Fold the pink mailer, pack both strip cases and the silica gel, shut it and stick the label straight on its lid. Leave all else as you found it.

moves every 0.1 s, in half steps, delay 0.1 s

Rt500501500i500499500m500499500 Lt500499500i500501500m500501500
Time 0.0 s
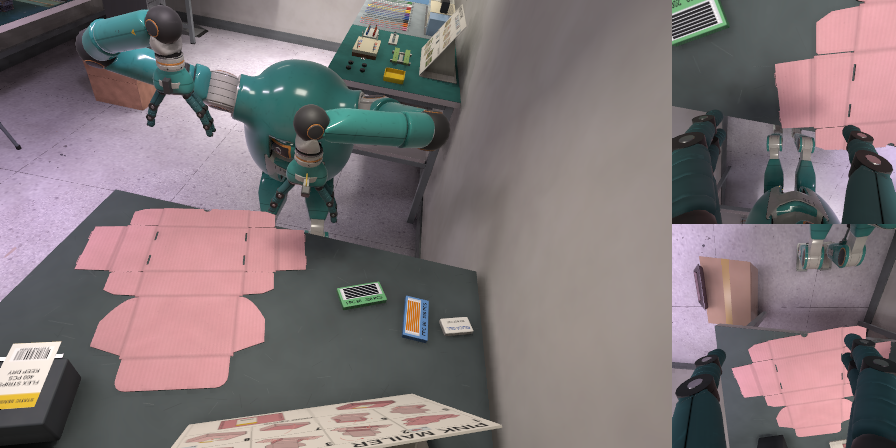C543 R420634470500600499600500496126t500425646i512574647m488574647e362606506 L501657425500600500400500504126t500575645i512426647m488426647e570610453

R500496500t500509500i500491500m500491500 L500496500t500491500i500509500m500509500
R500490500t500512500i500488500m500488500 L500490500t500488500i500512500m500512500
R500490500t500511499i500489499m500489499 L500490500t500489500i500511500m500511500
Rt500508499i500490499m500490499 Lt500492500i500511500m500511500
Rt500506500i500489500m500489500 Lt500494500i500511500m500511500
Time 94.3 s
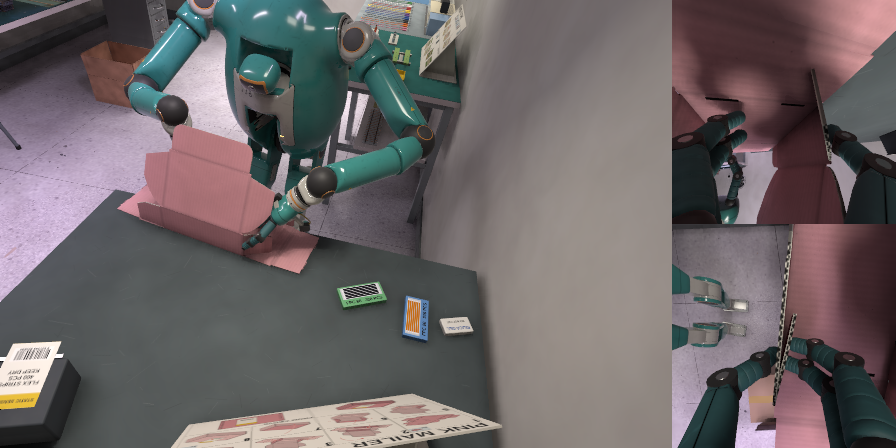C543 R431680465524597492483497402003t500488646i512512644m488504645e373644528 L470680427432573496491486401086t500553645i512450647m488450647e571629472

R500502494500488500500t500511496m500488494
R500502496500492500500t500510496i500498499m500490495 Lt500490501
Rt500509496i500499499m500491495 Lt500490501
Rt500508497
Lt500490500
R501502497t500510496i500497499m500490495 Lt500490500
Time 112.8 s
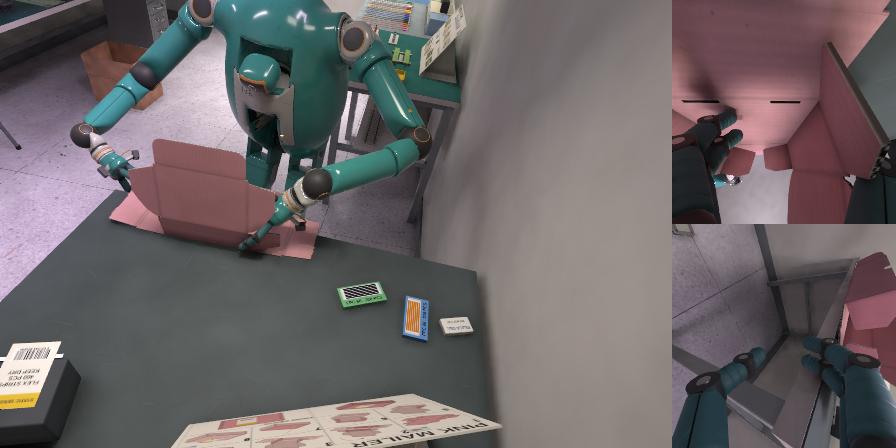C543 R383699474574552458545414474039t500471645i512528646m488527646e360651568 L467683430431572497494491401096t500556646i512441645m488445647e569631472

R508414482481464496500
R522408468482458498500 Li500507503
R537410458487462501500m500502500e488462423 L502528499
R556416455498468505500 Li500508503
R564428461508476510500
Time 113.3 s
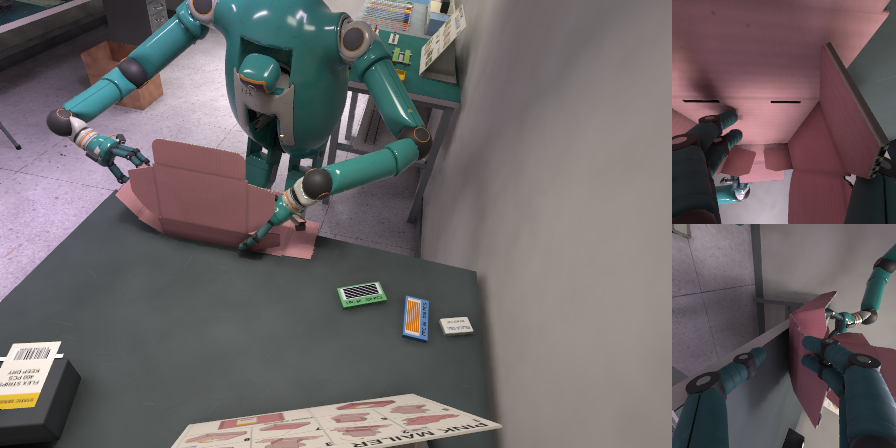C543 R389674467586546476547412500040t500471645i512528646m488527647e357644556 L467683430431572498494491401097t500557646i512442646m488445647e569631472

R570442471514490514500m500502500 Lt500498500i500506502m500501500
R571458479516502515500m500502500 L502528499490500497500t500494500i500508501m500504500
R565472484516506513500 Lt500490500i500510501m500507500
R556484485512506508500 Lt500492501
R547492484507504508500 Lm500503500
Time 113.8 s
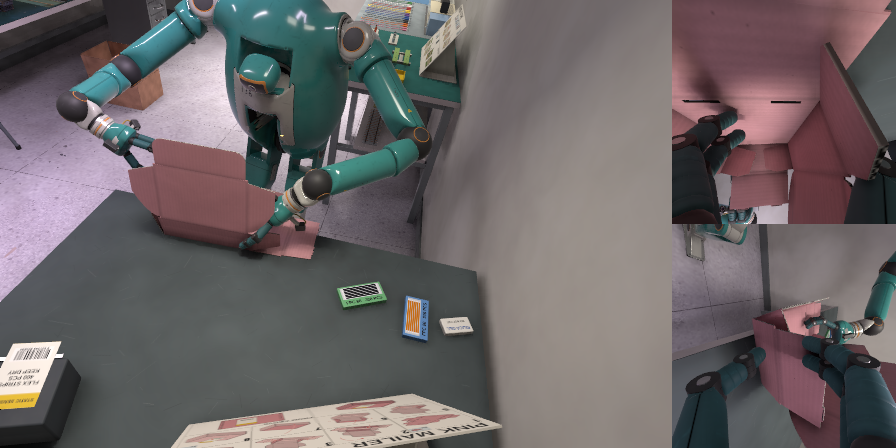C543 R407662462580558486557418492040t500471645i512528646m488528647e357638544 L467683430431572498494491401089t500552645i512442645m488450647e569631472

R539498483503502507500 Lt500498500i500509502m500499500
R535506480501500508500 Lt500500501i500508502m500498500
R533518479502500510500 Lt500501500i500507502m500497500
R527524477503500520500 Lt500501500
R519528476506500526500 Li500506502m500498500
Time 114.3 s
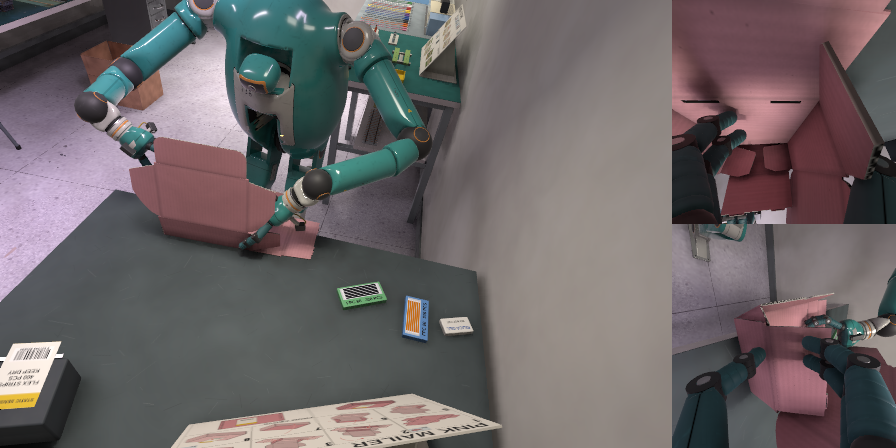C543 R417663457575565487564424489040t500471645i512528646m488529646e360637538 L467683430431572498494491401091t500553646i512442645m488449647e569631472

R511520483503500518500 Lm500498500
Lt500501500
Rm500499500
Li500505502
R499502498501502504500t500495500i500505501m500504500 Lt500498500i500506502
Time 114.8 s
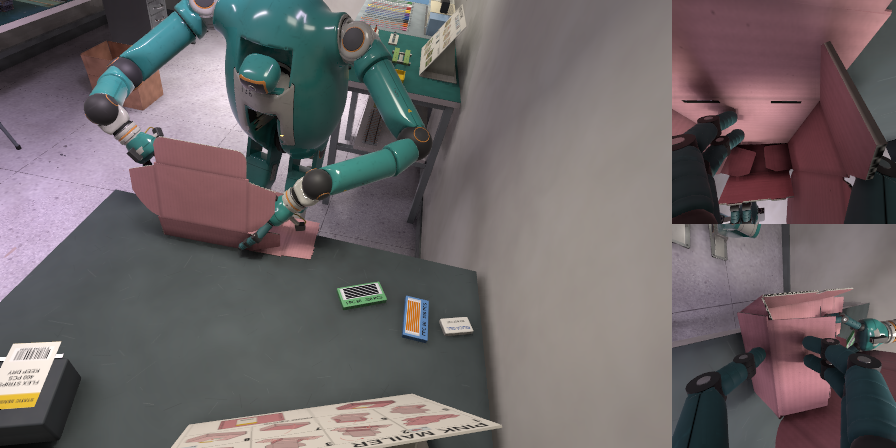C543 R418666455568573488572431488041t500471645i512528646m488530647e361635533 L467683430431572498494491401093t500555646i512442645m488447647e569631472

R497504497506514521500t500487500i500516500m500514500 Lt500493500i500510502m500504500
R499504496511526539500t500486500i500520500m500516500 Lt500487500i500514502m500509500
R500502494513532546500i500519500m500510500 Lt500484500i500518502m500512500
R504502499515536546500i500514500m500503500 Lt500488500i500516502m500507500
R509502518515558533500e505494490 Lt500491500
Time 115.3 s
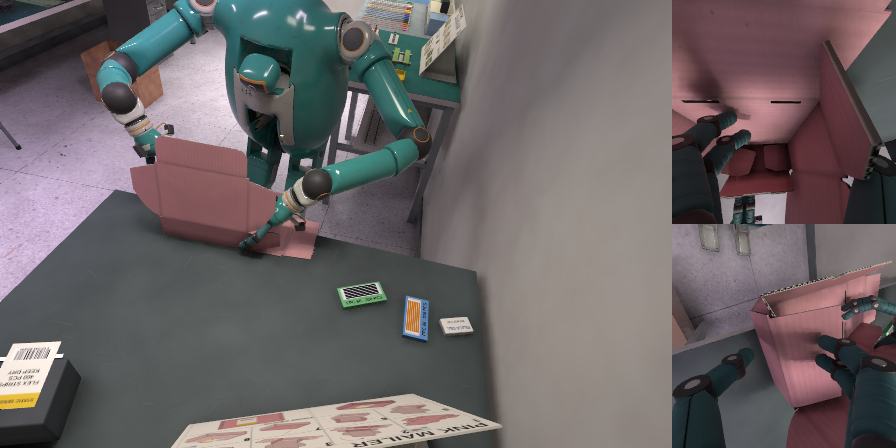C543 R418667454543589485583454469071t500457646i512547646m488543647e360630530 L467683430431572498494491401082t500548645i512442645m488456647e569631472

R518504536509582518500i500504500e502522516 Lt500497500i500513502m500497500
R525506544503592507500i500501500 Lt500499500i500512502m500495500
R532506539501594502500i500498500 Lt500500501i500511502m500494500
R537508524500590500500i500496500 Lt500500501i500509503
R535508508497582499500i500495500 Lm500497499
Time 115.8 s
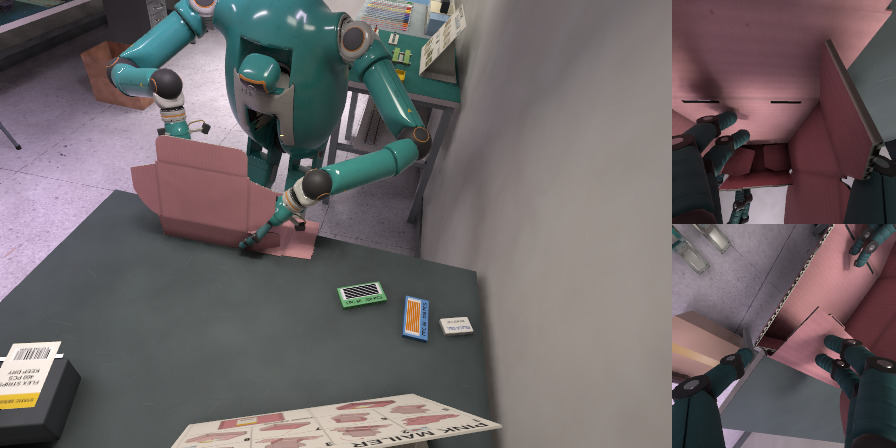C543 R423667463515594468541465416074t500456645i512551646m488543647e362634532 L467683430431572498494491401087t500551646i512442644m488453647e569631472

R524510491497560499500i500494501 Lt500499500m500497500
R511514479498532501500i500495501 Li500508502
R502514471501512502500i500495501 Lt500500499
R496514474504504500500
R496514478511502500500i500497501 Lt500499500
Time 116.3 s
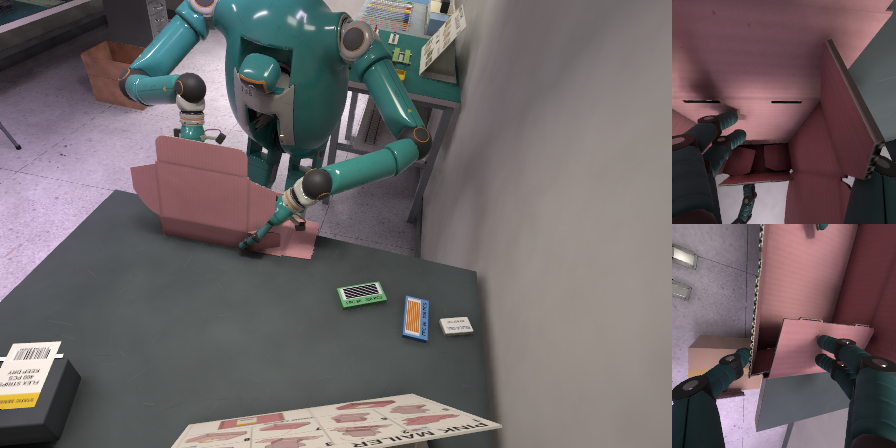C543 R427669460503593462508462408072t500454645i512543646m488543647e371640527 L467683430431572498494491401090t500552645i512443645m488449647e569631472

R499516485518500502500
R495516493522492502500t500502500
R489520498525480503500i500501500
R474522506523454504500 Lt500498500i500508502m500501500
R462522512524426506500 Lt500497500
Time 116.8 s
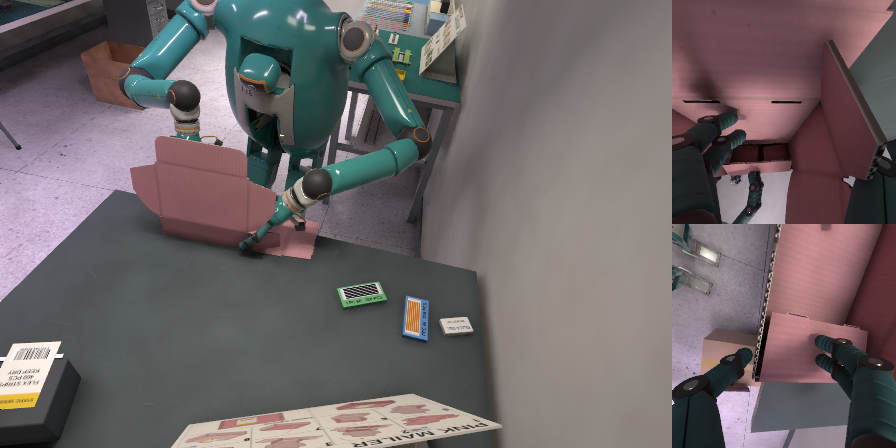C543 R426672458503597478518477404069t500456645i512542647m488544646e373637522 L467683430431572498494491401090t500553645i512443644m488449647e569631472

R460516509523420509500
R465508498519430510500m500495500
R470502490518438513500m500493500 Lt500499501
R472502487518440513500m500492500
R475502484517442517500m500491500 Lt500500501i500507502m500499500
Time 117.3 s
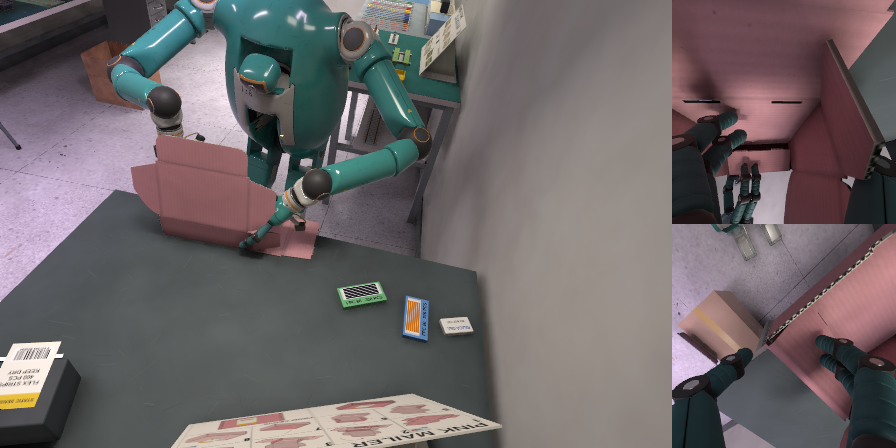C543 R417673458503600495574495433072t500456645i512542647m488548646e369628519 L467683430431572498494491401089t500552646i512443644m488450647e569631472

R480500480514442520500m500490500
R483498479513442523500t500499500m500489500
R483498477511442524500m500489500 Lt500498500m500501500
R485500482508460516500m500489500 Lt500497500i500508503
Rm500489500
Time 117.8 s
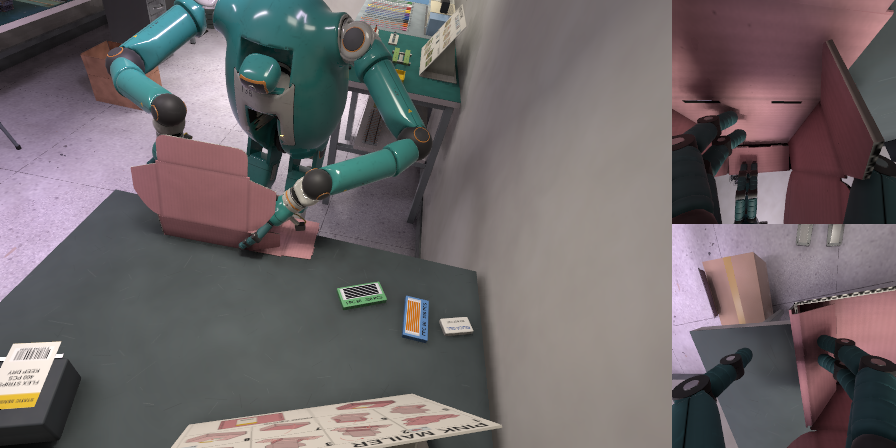C543 R413672454485599503597516479072t500456645i512545647m488545646e374619511 L467683430431572498494491401089t500552646i512442644m488449647e569631472

Rm500489500
R491504499501500502500i500497500m500489500 Li500509502m500501500
Lt500497500m500502500
Ri500496500m500488500 Li500510502
R492504497501500502500t500502500i500499500m500493500 Lt500498500i500509502m500501500
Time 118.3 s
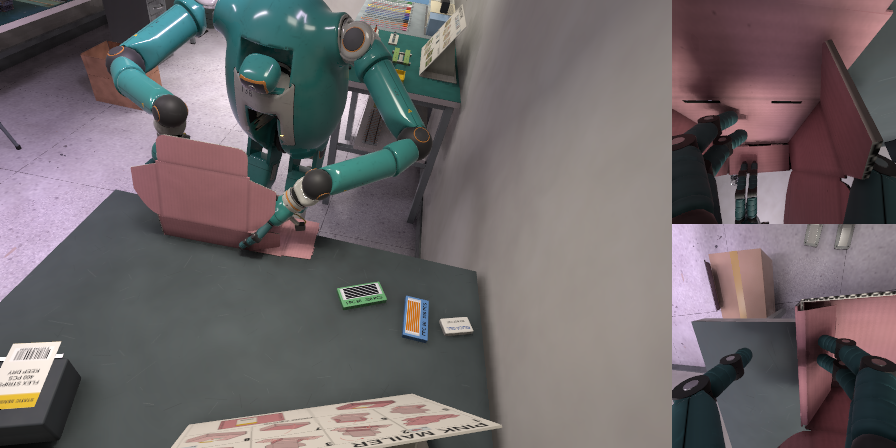C543 R413672453484599503597517483072t500456645i512545647m488545647e375618509 L467683430431572498494491401087t500551646i512442645m488451647e569631472

R495502493501482508500t500505500i500500499m500498500 Lt500499500i500508502m500499500
R501500487500458517500t500502500i500498500 Lt500500499
R504498483500444522500t500505500i500494500m500495500 Lm500498500
R506500483500440522500 Li500507502
R509500484496440523500i500493500 Lt500500501
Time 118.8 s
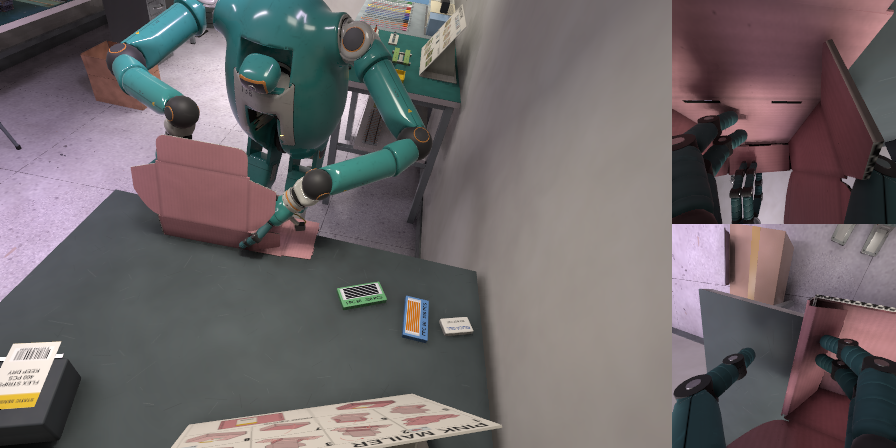C543 R414671451473596495595528513067t500460645i512547646m488542647e377615507 L467683430431572498494491401088t500552645i512443645m488450647e569631472

R510498486491442523500
R511498485491442523500
R511498485491442523500 Lm500499500
R511498485488432519500t500504499i500489500m500496499
R510500488488424513500t500505499i500488500m500495499 Lt500499500
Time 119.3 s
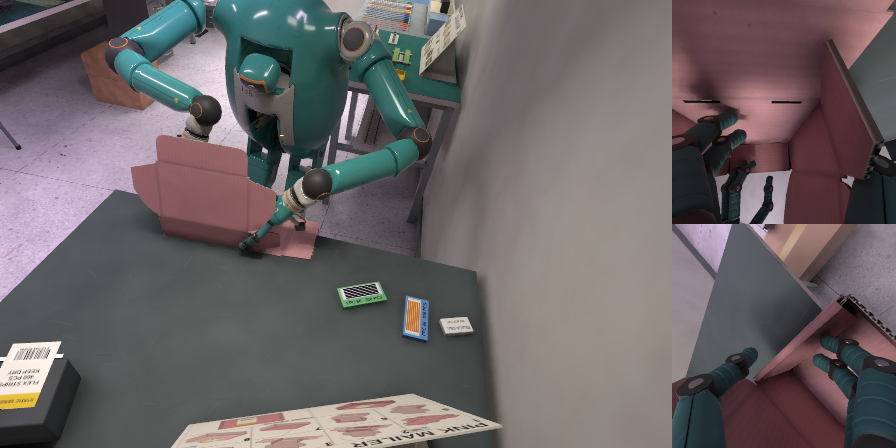C543 R418669446463588470569547555064t500462645i512547646m488540647e378611505 L467683430431572498494491401090t500553646i512443645m488449647e569631472

R507502491492432507500t500506499i500487500m500494500 Lt500498500i500508502m500501500
R499506492497448503500t500496501i500491501m500501501 Lt500497500i500509502m500502500
R492506495501464502500i500490500
R485506499501476504500i500489500
R482506498500486504500i500487500m500501500 Li500508502
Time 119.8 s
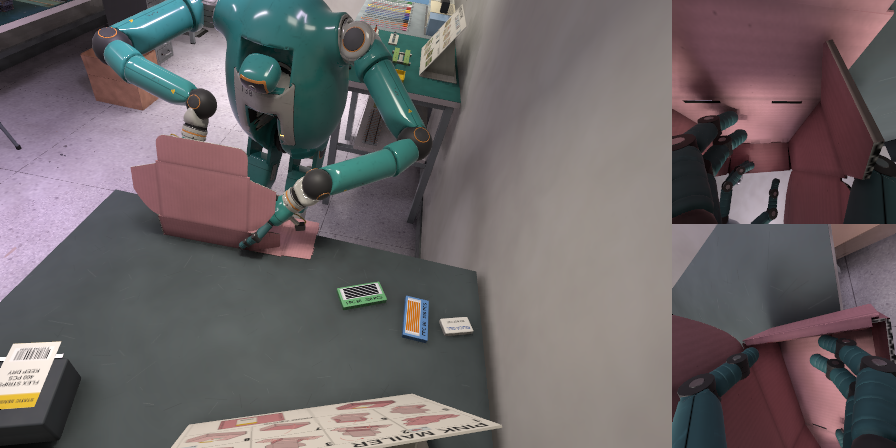C543 R422669445480585451535552578062t500462646i512545647m488537647e369607510 L467683430431572498494491401088t500551646i512443645m488451647e569631472

Ri500486500 Lt500499500m500499500
Ri500485500 Li500507502
R480506497i500484499 Lt500500499
Ri500483499 Lm500499500
R480506497500502506500i500483498
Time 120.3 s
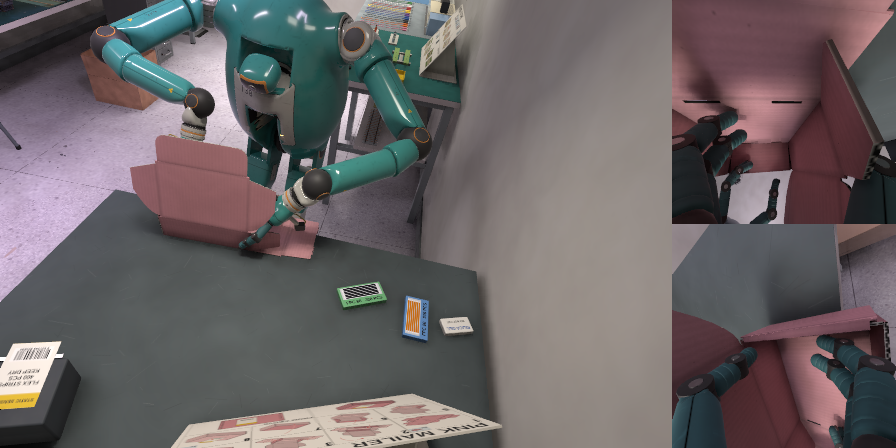C543 R422669445483585450533553579062t500461646i512543647m488538647e368607511 L467683430431572497494491401089t500552645i512443645m488450647e569631472

R479508495500508506500i500482498 Lt500500501m500499500
R481514494502508506500 Li500506502
R481518494502506506500i500484498
R481524494500504504500i500484498 Lt500499500
R481528494 Lt500498500i500507502
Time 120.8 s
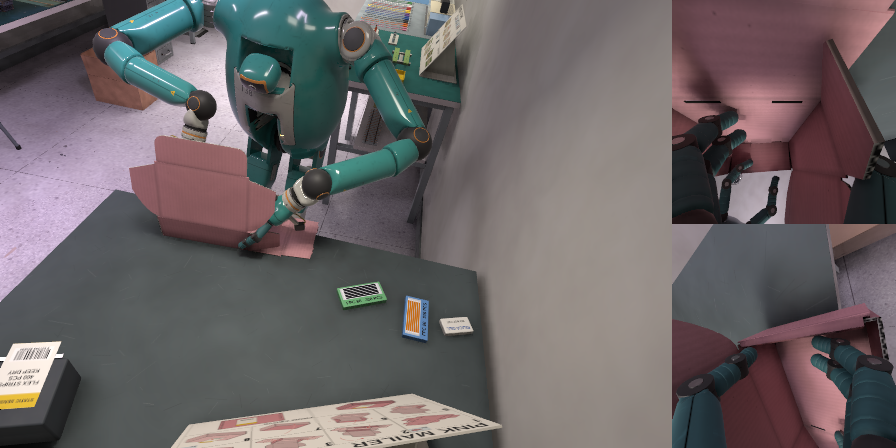C543 R422670445479585452537552577059t500461646i512537646m488538647e369608510 L467683430430572497495491401090t500553646i512443645m488449647e569631472

R479530495 Lt500497500i500508502m500501500
R476530494i500492501 Lt500497500
R476528494i500495502
R474526495i500499503
R473524495i500502504 Lt500498500
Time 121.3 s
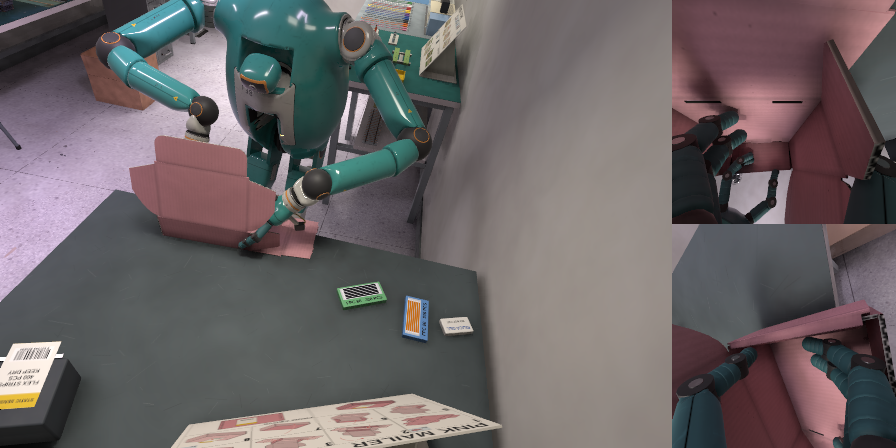C543 R423674445480585452538552577054t500461646i512527643m488538647e370610510 L467683430430572497495491401088t500552645i512443645m488450647e569631472

R473522495500502506500i500505505 Lt500499500i500507502
R474522495500508506500i500508505
R478520493500514506500i500511505 Li500506502m500499500
R480520493500518506500i500513504 Lt500499500
R483518496501518504500t500499500i500514503
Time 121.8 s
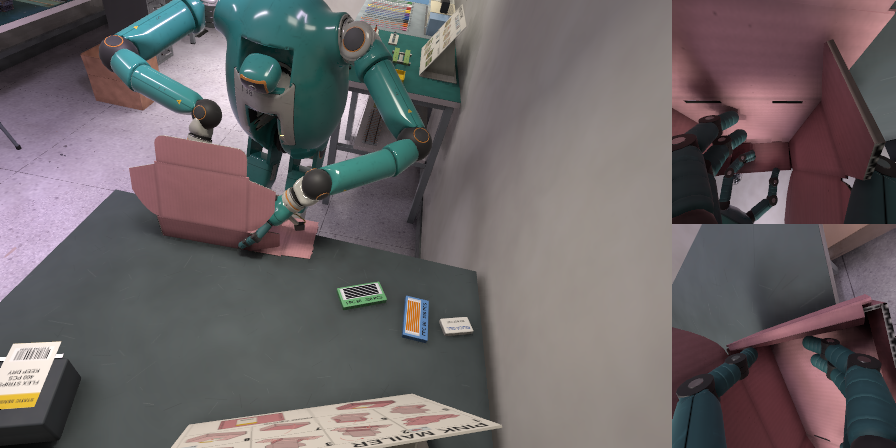C543 R423675444476585453541553574055t500462645i512531648m488538647e373611509 L467683430430572497494491401089t500552645i512443645m488450647e569631472

R484516498503516501500i500506499
R481514496503514501500t500498501i500501498
Ri500498498
R480512499504508499500
Rt500497501
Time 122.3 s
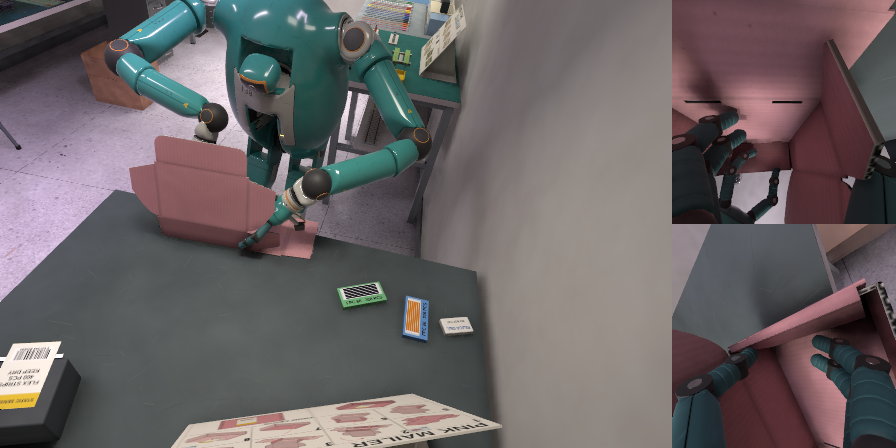C543 R424675443471584454546555570059t500462645i512538647m488538647e376613507 L467683430430572497494491401089t500552645i512443645m488449647e569631472

hold
hold
R478510500504494499500t500496501
R477508500504478499500
R477506500504468499500t500495501
R477504500504468500500
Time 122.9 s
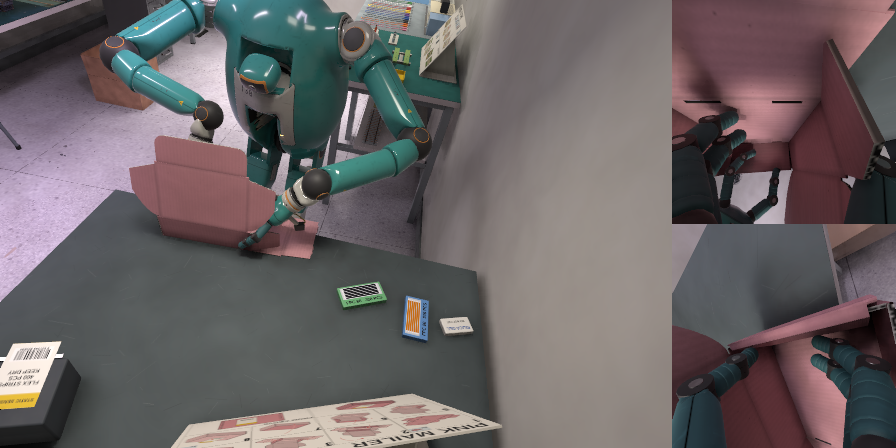C543 R423675444477584451537554575061t500461646i512539647m488538647e373612508 L467683430431572497494491401089t500552645i512443645m488449647e569631472

R474502504503474503500t500501500 Li500507502
R474500504503482503500i500497500
R475498503503490503500 Lt500498501i500508502m500501500
R479496502i500495500
Ri500494499 Lt500497500
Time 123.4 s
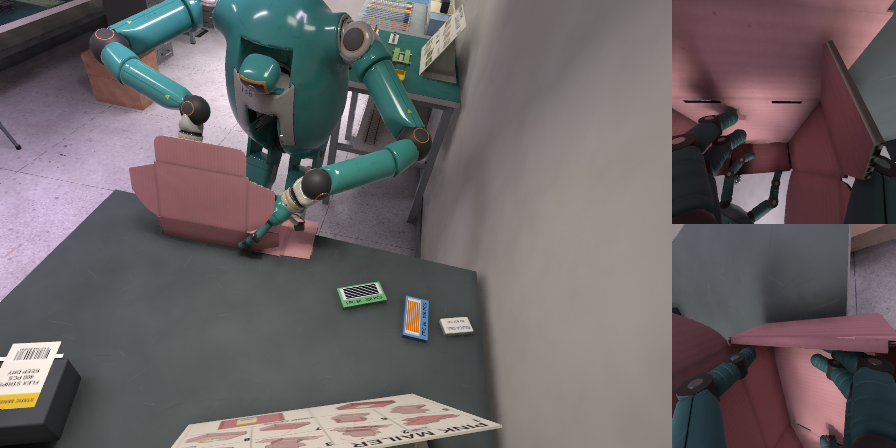C543 R421674444487585448525553581063t500460646i512542647m488538647e366609513 L466683430431572498494491401089t500552646i512443645m488450647e569631472

Ri500492499 Lt500496500i500509502m500502500
Li500510502
Ri500490499
Ri500489498 Lt500499500i500509502m500499500
R484496498 Li500508502
R483488496502500506500i500488498 Lt500501500
R483482494502506506500i500488498 Li500507502m500499500
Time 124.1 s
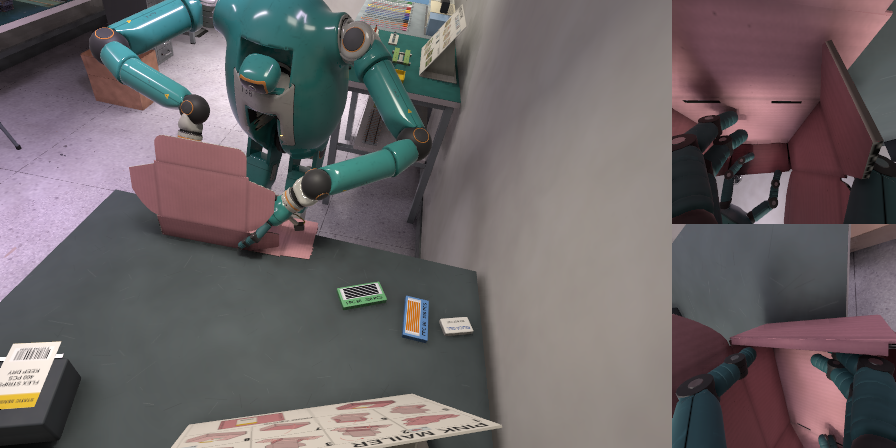C543 R421674444487585448525553581062t500460646i512542647m488538647e366608513 L466683430431572498494491401088t500551646i512443645m488451647e569631472

R481482496502512506500i500488498 Lm500499500
R481488496501518504500i500488498
R480494497501524504500i500487498
R482500498501520504500 Lt500498500
R484502498501510504500i500487498 Li500508502
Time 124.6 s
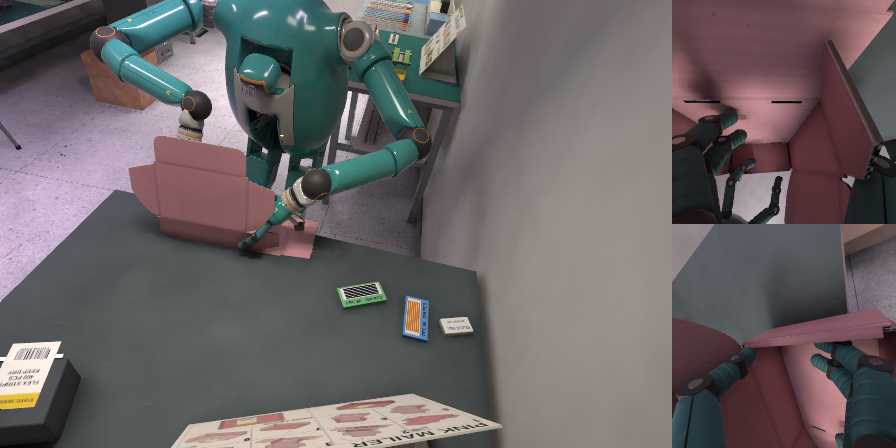C543 R420670443480585451536553577062t500460646i512540646m488538647e368607511 L466683430431572497494491401089t500553646i512443645m488450647e569631472

Ri500487498
Lt500497500m500501500
R487502499502500506500i500486499 Li500509502
hold
Li500508502
